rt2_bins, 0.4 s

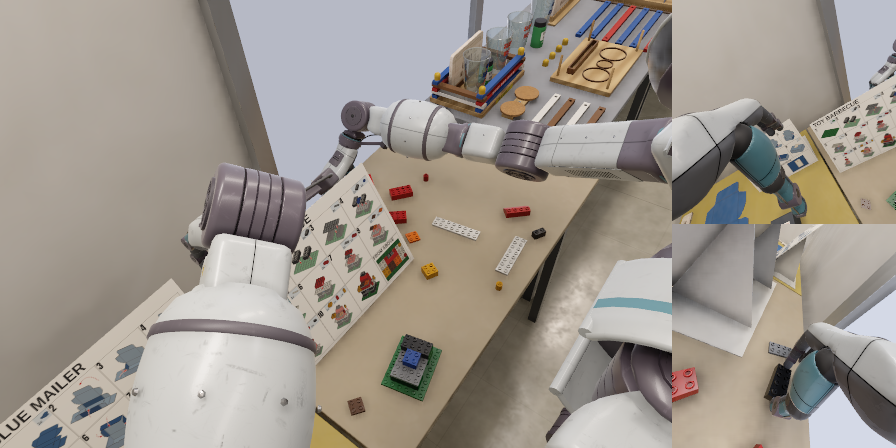R 842 -188 35, 0 1 -100, 20 98 1, 36, tips 21 18 153, 21 95 155, 9 53 88. L 521 328 505, 0 0 -100, -100 0 0, 119, tips 22 14 152, 30 -130 154, 6 -130 154. Base. Camera 110 517 1052, 50 -46 -74, -76 -64 -12

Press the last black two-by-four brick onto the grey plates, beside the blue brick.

0 128 128 180 128 128 128 209 128 128 128 128 127 128 128 128 125 128 128 128 128 128 128 0 128 128 128 128 128 128 128 128 128 128 128 128
